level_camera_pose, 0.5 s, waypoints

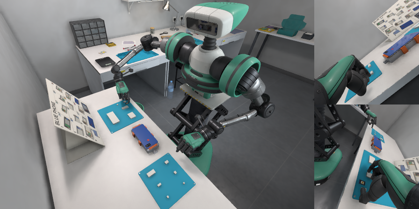R -204 688 845, 7 100 -1, 43 -4 -90, 35, tips 16 13 113, 15 82 116, 6 44 74, -10 40 66, -22 39 60. L 119 677 426, -51 82 -25, 74 57 36, 0, tips 21 -44 80, 18 -48 124, 6 -44 74, -10 -40 66, -23 -39 60. Base. Camera 1527, 1 66 76, 100 -2 0
R449672461507600499543496410035t500500500i500500500m500500500r500500500l500500500 L530669357449582475574557536000t500500500i500500500m500500500r500500500l500500500 B500500500

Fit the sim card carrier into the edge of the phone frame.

R449672461507600499543496410015t501511493i501487490
